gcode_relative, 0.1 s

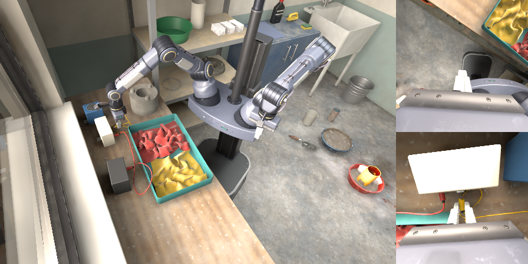R 532 -396 60, 6 -2 -100, -44 -90 0, 12. L 336 273 287, 0 0 -100, 0 -100 0, 0. Base. Camera 1069 400 1042, -58 -33 -75, -57 82 8

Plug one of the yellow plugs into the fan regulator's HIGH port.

T1 G91 G1 X0.0 Y0.2 Z-1.6 A0.0 B-0.1 C0.4 S0.1
